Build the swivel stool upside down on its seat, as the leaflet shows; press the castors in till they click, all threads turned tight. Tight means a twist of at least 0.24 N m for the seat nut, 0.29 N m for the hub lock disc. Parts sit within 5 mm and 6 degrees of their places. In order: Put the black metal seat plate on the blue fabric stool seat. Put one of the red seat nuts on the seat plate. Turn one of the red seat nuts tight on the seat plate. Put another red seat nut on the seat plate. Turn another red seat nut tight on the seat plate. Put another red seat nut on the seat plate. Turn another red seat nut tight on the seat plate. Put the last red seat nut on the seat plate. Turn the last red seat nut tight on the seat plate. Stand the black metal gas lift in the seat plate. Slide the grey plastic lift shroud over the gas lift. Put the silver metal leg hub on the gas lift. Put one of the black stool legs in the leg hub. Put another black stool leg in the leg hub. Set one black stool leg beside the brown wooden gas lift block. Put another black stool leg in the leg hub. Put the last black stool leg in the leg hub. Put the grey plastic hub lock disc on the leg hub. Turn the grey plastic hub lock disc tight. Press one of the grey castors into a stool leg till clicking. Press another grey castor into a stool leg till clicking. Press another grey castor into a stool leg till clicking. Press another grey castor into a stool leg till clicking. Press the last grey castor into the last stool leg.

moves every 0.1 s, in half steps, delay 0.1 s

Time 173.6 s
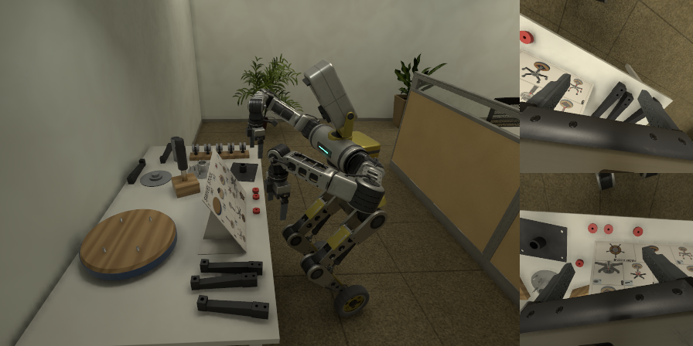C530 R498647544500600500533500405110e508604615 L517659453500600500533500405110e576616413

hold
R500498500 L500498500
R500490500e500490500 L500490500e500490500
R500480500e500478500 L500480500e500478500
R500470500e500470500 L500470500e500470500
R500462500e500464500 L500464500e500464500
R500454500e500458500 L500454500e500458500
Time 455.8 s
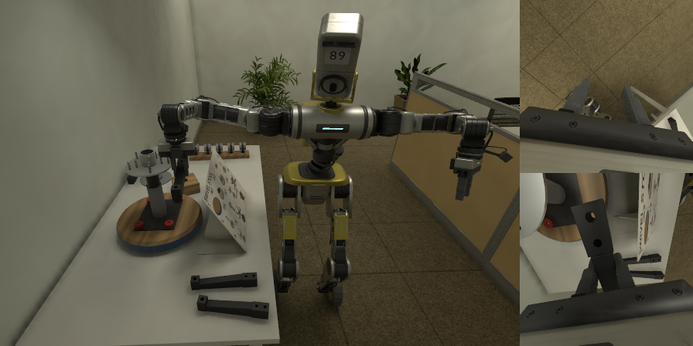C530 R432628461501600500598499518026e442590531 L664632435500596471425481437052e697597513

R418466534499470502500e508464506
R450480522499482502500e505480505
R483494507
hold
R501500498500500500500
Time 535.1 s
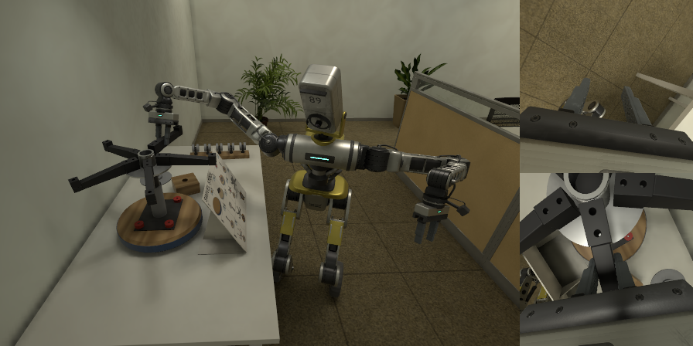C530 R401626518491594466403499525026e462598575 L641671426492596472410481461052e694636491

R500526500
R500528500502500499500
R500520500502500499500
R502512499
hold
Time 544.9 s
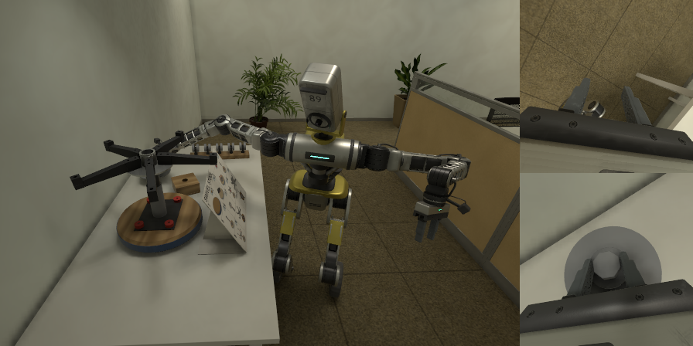C530 R354693591432570524533500594042e458628584 L641668426492596472410481461052e694635491

R500458500e500458500 L500460500e500458500
R500450500e501452502 L500450500e500454500
R500444500e504450502 L500444500e501454497
R502450499e502454503 L502450499e501456497
R502454499e501456502 L500456500e499458498
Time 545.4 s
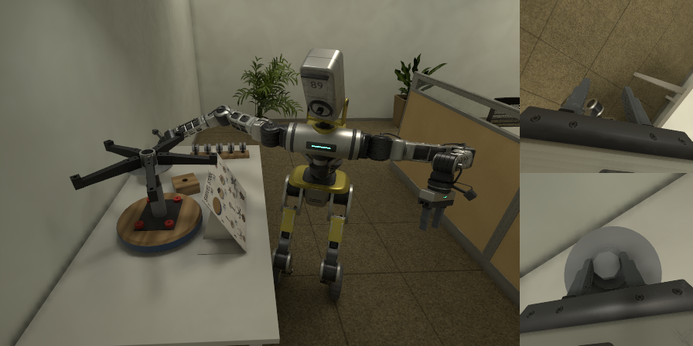C530 R354680591433570524533500594042e458617584 L641655426492596472410481461052e694623490

R500456500e500456500 L500458500e500456500
R498456501e500456500 L500458500e500456500
R500456500e500456500 L500458500e500456500
R500452500e501454502 L500454500e500454500
R500452500e501454502 L500454500e500454500
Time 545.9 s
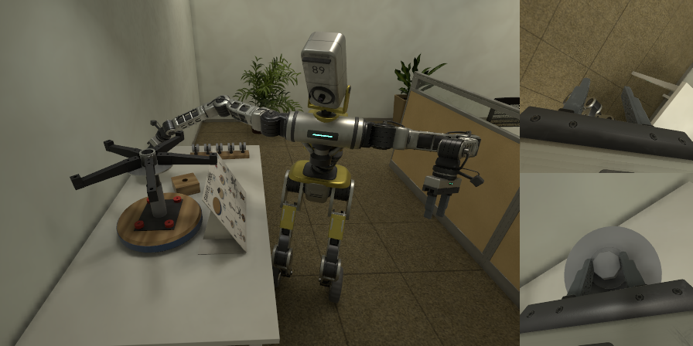C530 R354668591433570524533500594042e458604584 L641643426492596472410481461052e694611490

R500454500e500454500 L500456500e500456500
R500456500e500454500 L500458500e500456500
R500454500e500454500 L500456500e500454500
R500456500e500456500 L500456500e501454502
R500454500e501454502 L500454500e500454500
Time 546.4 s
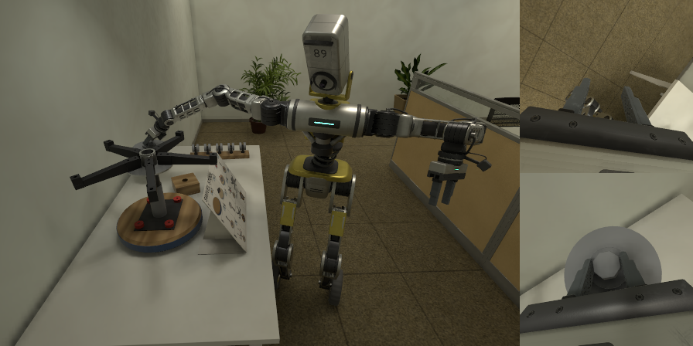C530 R354655591432570524533500594042e458592584 L640631426492596472410481461052e694599490

R500456500e500454500 L500456500e500456500
R502454499e501454502 L502456499e500456500
R502454499e501456502 L502456499e501456502
R500458500e500458500 L500458500e501456502
R500464500e498460497 L500466500e500456504
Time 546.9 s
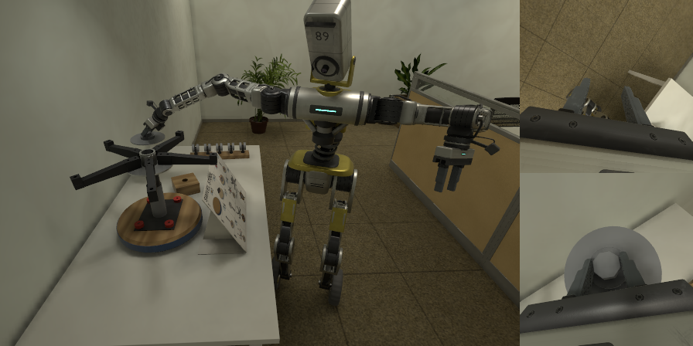C530 R354643591433570524533500594042e458579585 L641618426492596472410481461052e694586490

R499474498e498466497 L500476500e500464504
R500484500e499480498 L500486500e502478503
R500492500 L500492500e501492502
Le500502500
hold
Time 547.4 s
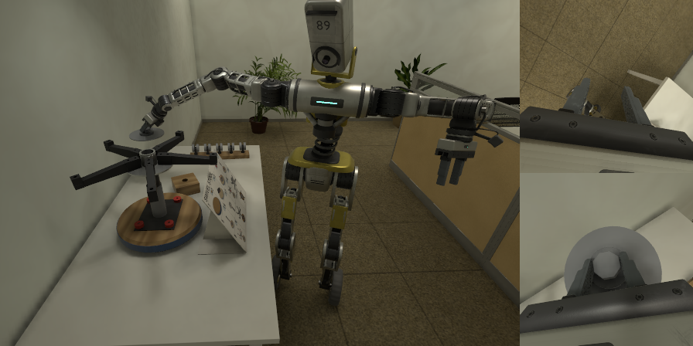C530 R354638591432570524533500594042e458572584 L640614426492596472410481461052e694578491

hold
R504494495500498500500
R513476464500488500500
R525458430500476500500
R532448414500472500500
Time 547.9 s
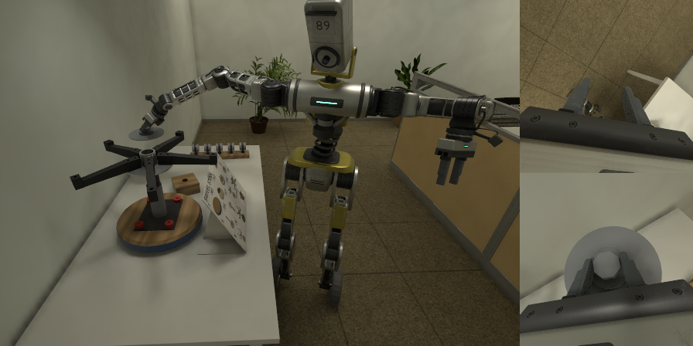C530 R356635585431570519527500596042e459571585 L640613426492596472410481461052e694579491

R532448412500472500500
R535450412500470500500e527478521
R537452411498470501500e526484519
R542454413498472501500e524482516
R547456412500472500500e522480512
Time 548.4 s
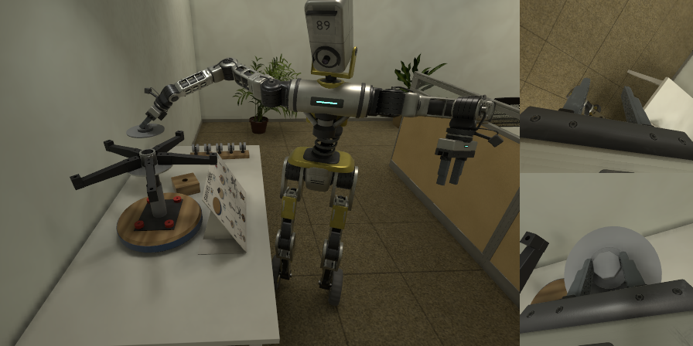C530 R366621561428570500500500600042e467563591 L641614426492596472410481461052e694579491

R549458416500470500500e521482511
R554464417500470500500e517486508
R560470418500472500500e518488510
R565478419500472500500e518490510
R572486422498470501500e517494508
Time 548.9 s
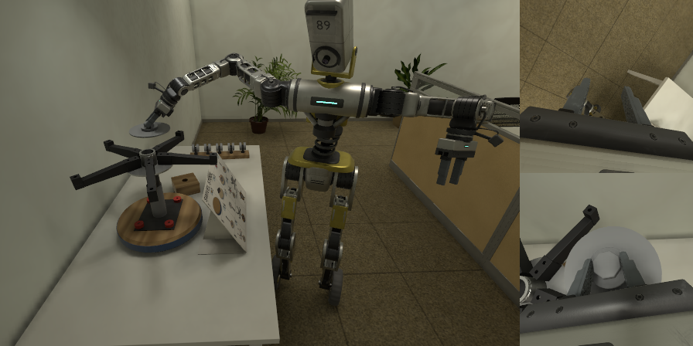C530 R381612538431570481473499596042e472559594 L641613426492596472410481461052e694578491

R578494428500470500500e518498510
R580498432500472500500
R576502436499474498500
R547502462499482498500
hold
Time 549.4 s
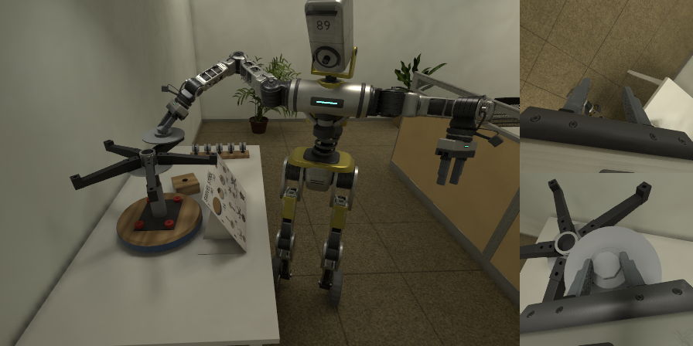C530 R402611520438570464449499586042e477557597 L641614426492596472410481461052e694579491

R500500500
hold
R497498492
R489498460498500504500e466520483
R478498427495500508500e439532467
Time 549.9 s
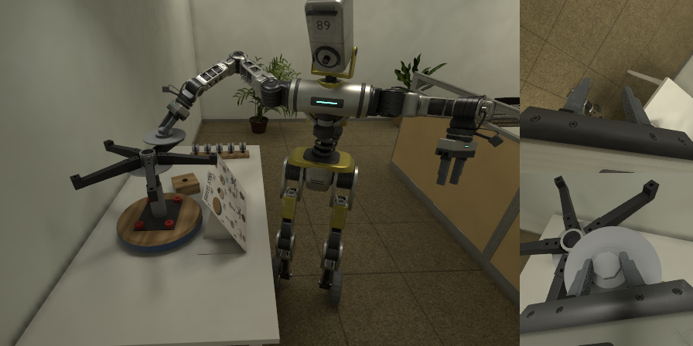C530 R402611518438570463448500586042e477557597 L641613426492596472410481461052e694579491

R473498415494502509500e434528458
R479496424495502508500e440526457
R485496438497500507500
R487496449496500505500
R487498461498500504500
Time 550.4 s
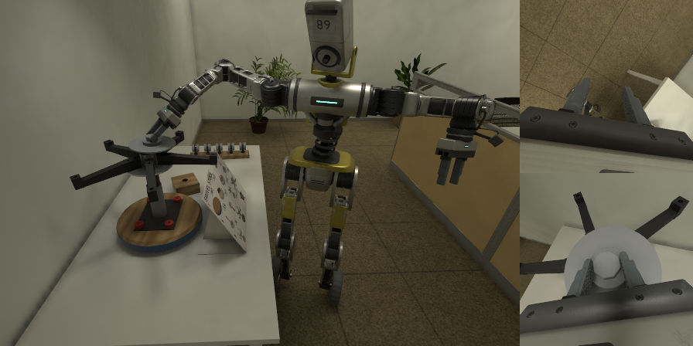C530 R396610498434564461449500586042e461564586 L641613426492596472410481461052e694578491

R490500469498498504500
R496508482
R500516493
R501516497
R500514500
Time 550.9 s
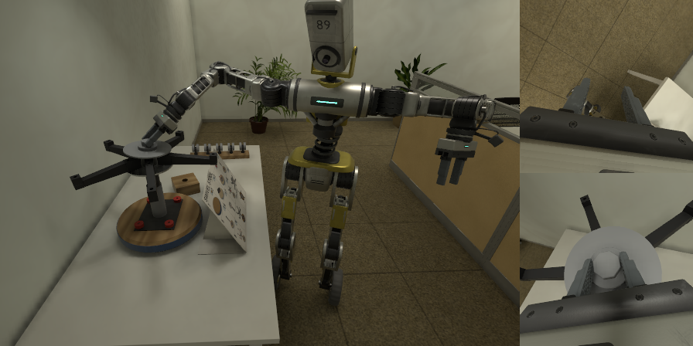C530 R394613492433562459448500586042e456566581 L641613426492596472410481461052e694578491

R498508501
R496504498
R492502495
R490500495
R493498497502502496500
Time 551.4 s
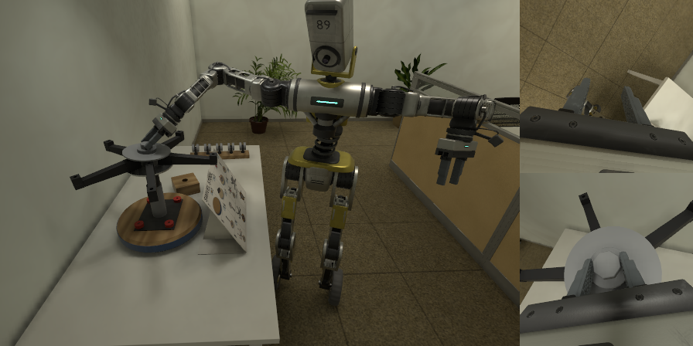C530 R393615491433562459448500586042e455566580 L641613426492596472410481461052e694578491

R496500498506502491500
R496502498507500489500
R496502498507500489500
R497502499
R500502500
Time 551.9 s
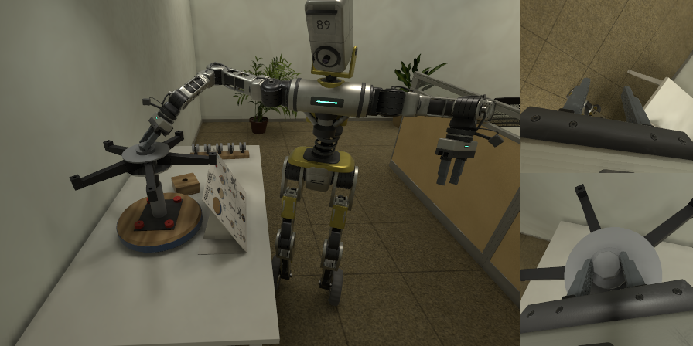C530 R392615491439570464449500586042e453566577 L641613426492596472410481461052e694578491

R504502502
R507504503
R505502504
hold
hold
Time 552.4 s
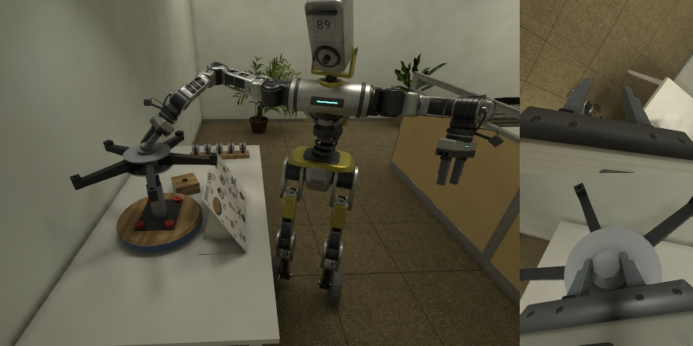C530 R393616491438569463449500586042e453566577 L641613426492596472410481461052e694578491

hold
R500500500502500499520
hold
hold
hold
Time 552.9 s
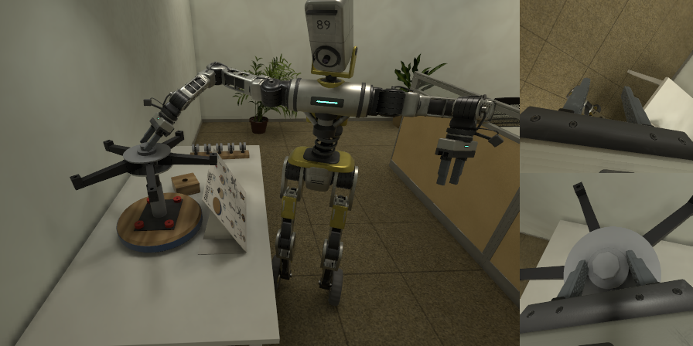C530 R393616491438570464449500586062e453566577 L641613426492596472410481461052e694578491

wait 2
R518480510501502497500
R532462520503506493500e516498523
R524466520508520483500
R509484511514532470500
R498496501515538463500
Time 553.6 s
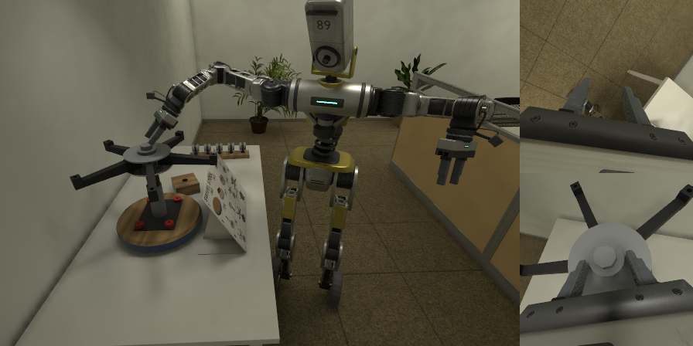C530 R397610495440575470455500590062e454566579 L641614426492596472410481461052e694578491

R493500497513540461500
R493502497511542460500
R495502496506542461500
R494502494504540460500
R493500493502540461500
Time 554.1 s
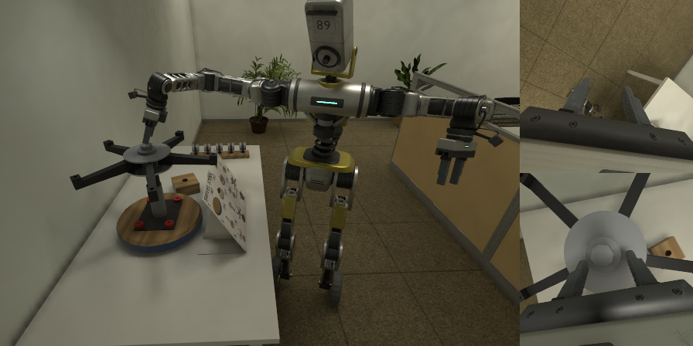C530 R396610494467594497492500600062e444571560 L641613426492596472410481461052e694578491

R492500491497540462500
R495500492494538464500
R497500495496524479500
hold
R500500500500500500500
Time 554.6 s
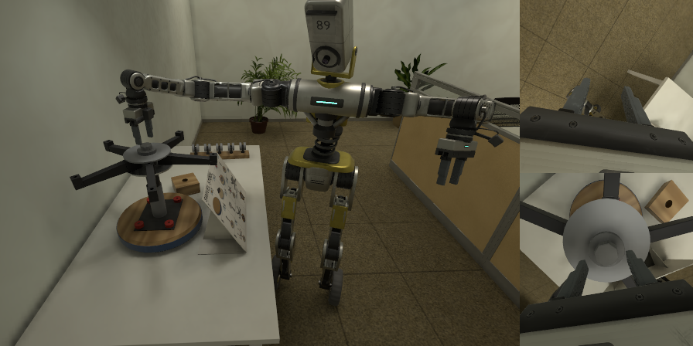C530 R395610492499600501525499597062e440576544 L640613426492596472410481461052e694578491

hold
R498504501
R497518502
R497532502
R499536503500498500500
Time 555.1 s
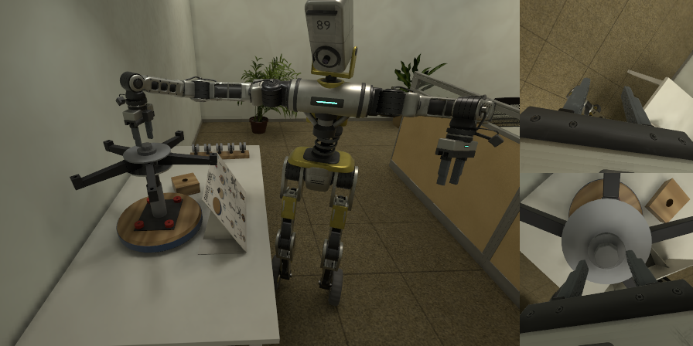C530 R394612492499600501525499597062e440577544 L641613426492596472410481461052e694578491

R501530502
R500516500
hold
R500500500
hold
R500500500500500500494
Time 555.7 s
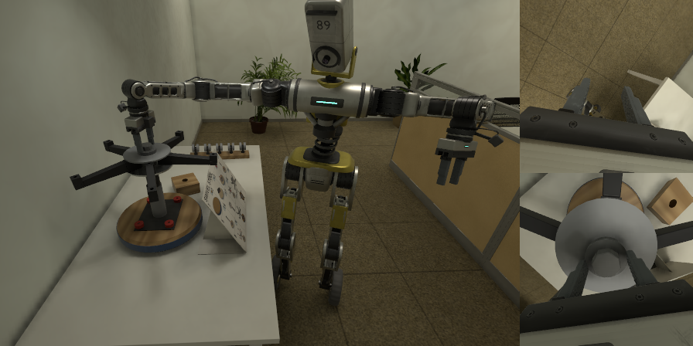C530 R394618492499600501524499597062e440577546 L641613426492596472410481461052e694578491

hold
R500500500500500500494
hold
R500500500500500500494
hold
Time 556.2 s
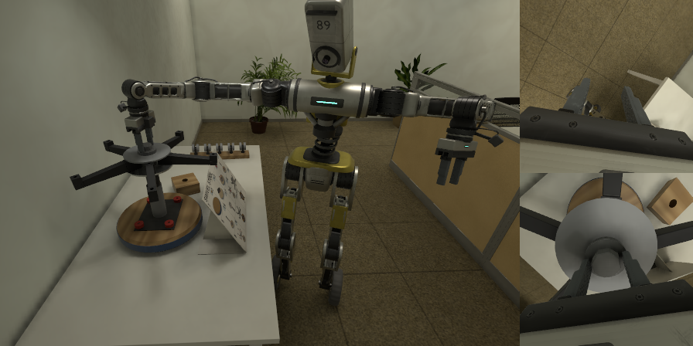C530 R394618492499600501524499597045e440577546 L641613426492596472410481461052e694578491

R500500500500500500494
hold
R500500500500508500500
R500500500500544500500
R500500500498580501494
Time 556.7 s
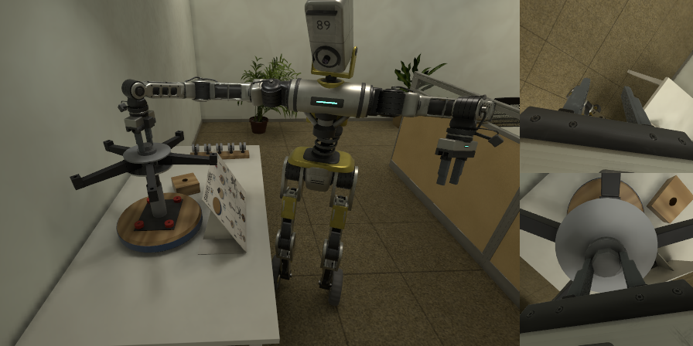C530 R394618492499600501530500595043e440577546 L641613426492596472410481461052e694578491

R500500500499598503500
R500500500499602503500
R499500498498602501500
R499500498498600501500
R499500498498600504500
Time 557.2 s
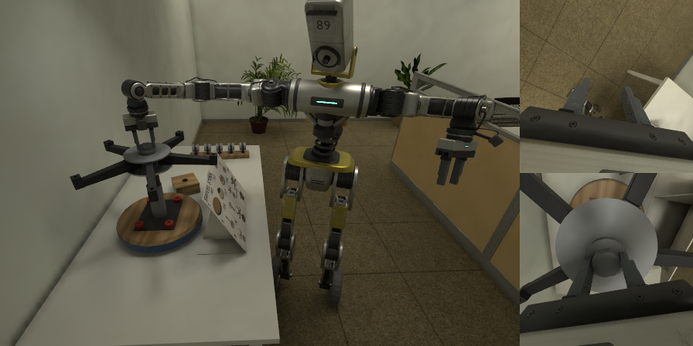C530 R395618492500600501595500532043e440577546 L641613426492596472410481461052e694578491

R499500498498602504500
R497500499499602503500
R498500501499602503500
R498500501500602504500
R498500501500600504500
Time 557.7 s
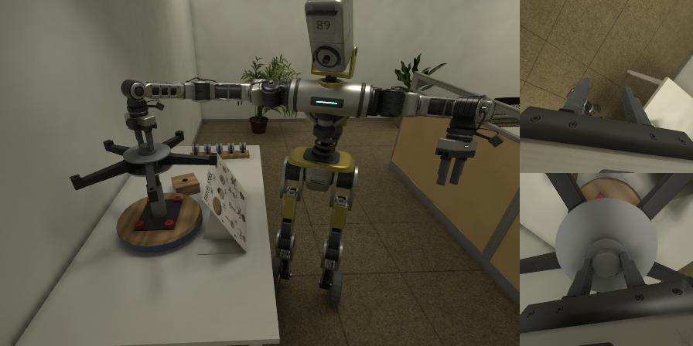C530 R395618492500600500580500441043e440577546 L641613426492596472410481461052e694578491

R498500501501600502500
R498500501501602502500
R500500500501602502500
R500500500501602502500
R501500502500602500500
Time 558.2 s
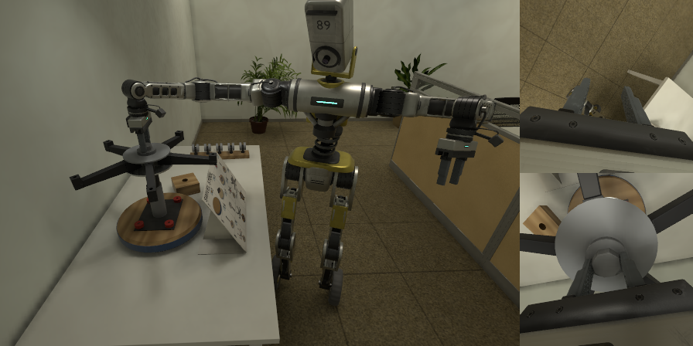C530 R394618492499600500497500400043e440578546 L641613426492596472410481461052e694578491

R501500502500600500500
R500500500500600500500
R500500500500602500500e500494500 Le502500499
R500500500498602501500
R500500500498602501500
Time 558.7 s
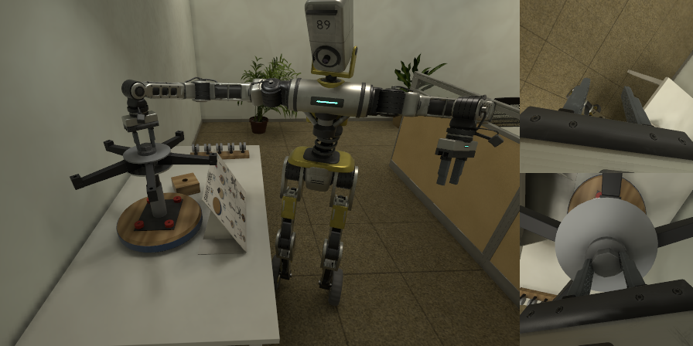C530 R395618492500600501416500446043e440577546 L641613426492596472410481461052e694578491

R498500501498602501500
R498500501499594503500
R500500500499558503500
R498500501499520503500
hold
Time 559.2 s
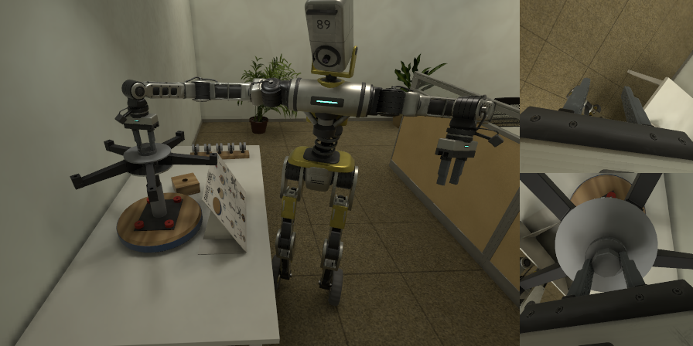C530 R395618492500600500401500517043e440577546 L641613426492596472410481461052e694578491

R497500499501500502500
hold
hold
R498500501501500502511
hold
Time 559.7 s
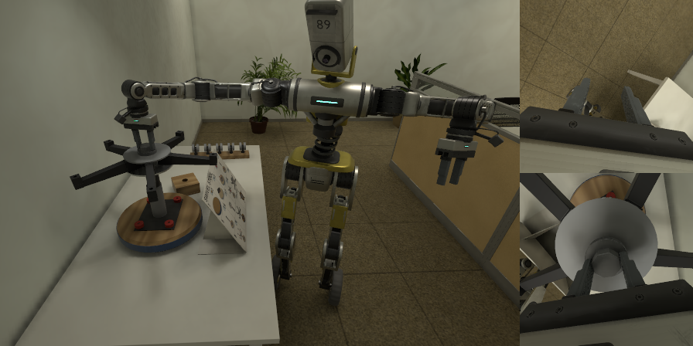C530 R394618492500600500401500517043e440577546 L641613426492596472410481461052e694578491

R500500500
hold
R502500499500492500500
R500500500500456500500
R500500500500418500500
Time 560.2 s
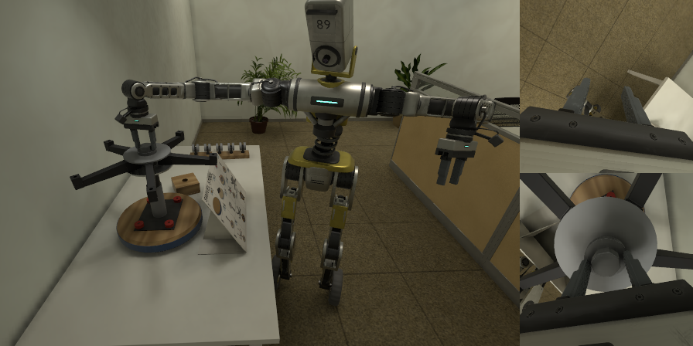C530 R394618492499600501401499510054e440577546 L641613426492596472410481461052e694578491

R500500500500400500500
R500500500502398499500
R500500500502398499500
R500500500500396500500
R500500500500396500500
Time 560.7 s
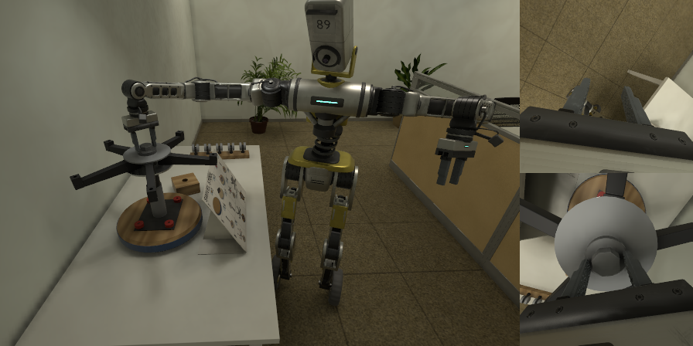C530 R394618492499600501433500426054e440577546 L641613426492596472410481461052e694578491

R500500500502396499500
R500500500502396499500
R500500500502396499500
R500500500502396499500
R500500500502398499500
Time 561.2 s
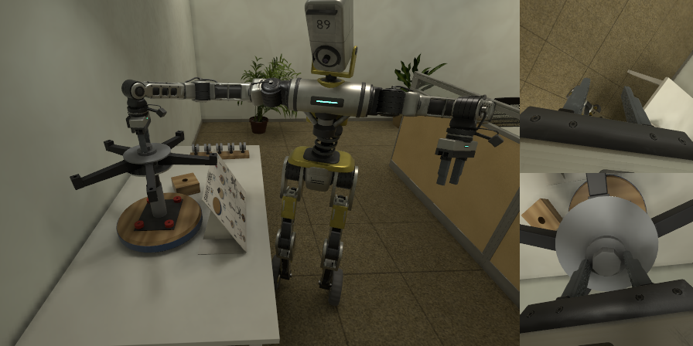C530 R394618492499600501525501403054e440577546 L641613426492596472410481461052e694578491

R500500500500398500500
R500500500500396500500
R500500500502396499500
R500500500502396499500
R500500500502396499500
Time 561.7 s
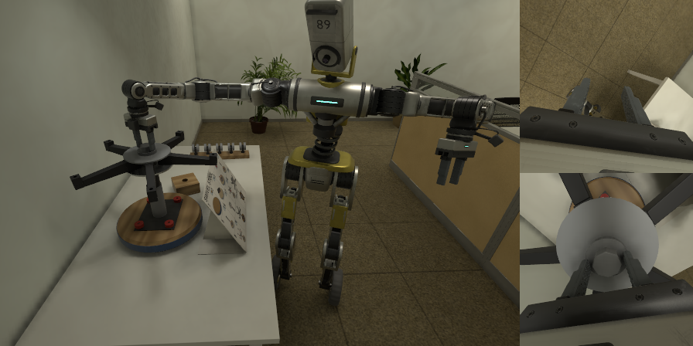C530 R394618492499600501594501467054e440578546 L641613426492596472410481461052e694578491

R500500500502398499500
R500500500500398500500
R500500500500396500500
R500500500502396499500
R500500500502396499500
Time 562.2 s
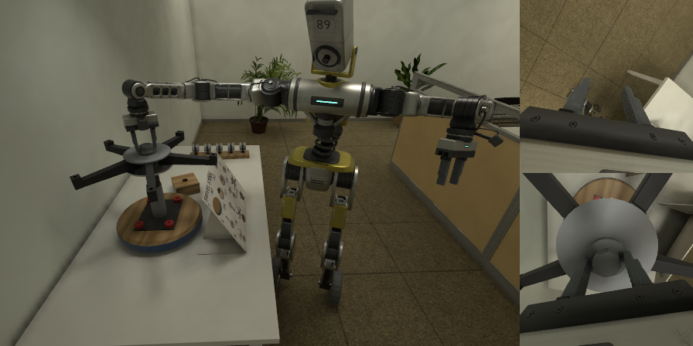C530 R394618492499600501580501560054e440578546 L641613426492596472410481461052e694578491

R500500500500396500500
R500500500500396500500
R500500500502398499500
R500500500502398499500
R500500500500396500500
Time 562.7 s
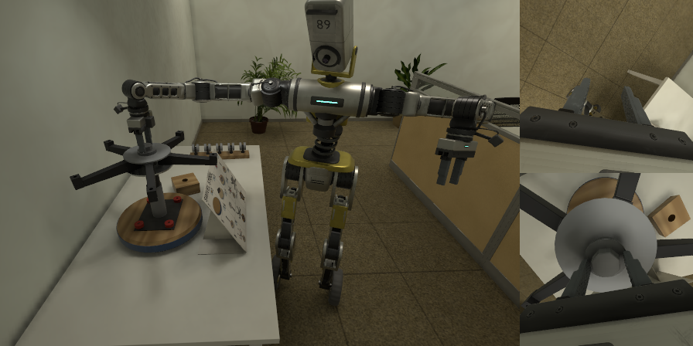C530 R394618492499600501495499600054e440578546 L641613426492596472410481461052e694578491

R500500500500404500500e499494506
R500500500500440500500
hold
hold
R500500500500500500500
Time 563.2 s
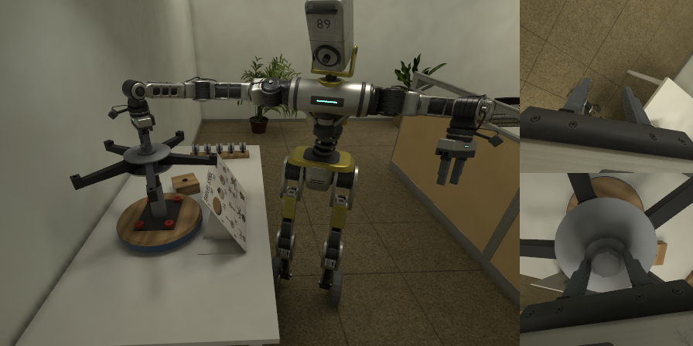C530 R394618492499600500442499582054e440577547 L641613426492596472410481461052e694578491

hold
R500500500500500500494
hold
R500500500500500500494
hold
R500500500500500500494
hold
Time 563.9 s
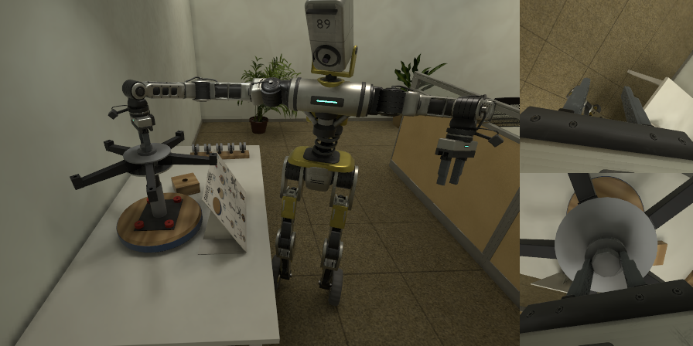C530 R394618492499600500442499582043e440577546 L641613426492596472410481461052e694578491

R500500500500508500494
R500500500500544500500
R500500500500582500500
R500500500500600500500
R500500500498602501500
